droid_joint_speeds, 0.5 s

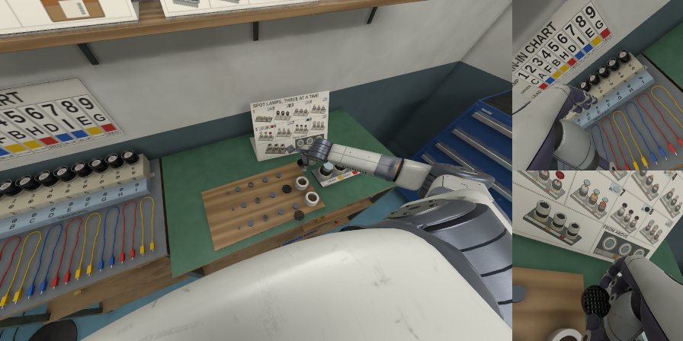R joints 16 64 -42 104 25 -60 75, 491 -414 103, -3 4 -100, 87 -49 -5, 25, tips 16 19 107, 16 74 107, 6 44 65, -10 42 58, -22 41 52. L joints -13 64 43 122 71 -90 13, 412 470 401, 0 0 -100, -100 0 0, 96, tips 15 12 123, 21 -106 124, 4 -106 125, -13 -107 122, -28 -104 102. Torso joints 846. Base. Head -22 55. Camera 117 -27 746, 53 -21 -82, -37 -93 0

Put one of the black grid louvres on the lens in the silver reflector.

[-0.40, 0.57, 0.06, -0.11, 0.14, 0.82, 0.09, 0.89, 0.000, 0.000, 0.000, 0.000, 0.000, 0.000, 0.000, 0.000, 0.000, 0.000, 0.000, 0.000, 0.000, 0.000, 0.000, 0.00, 0.00, 0.00, 0.00, 0.00, 0.00, 0.00, 0.00, 0.000, 0.000, 0.000, 0.000, 0.000, 0.000, 0.000, 0.000, 0.000, 0.000, 0.000, 0.000, 0.000, 0.000, 0.000, 0.000, 0.000, 0.000, 0.000, 0.00, 0.00]
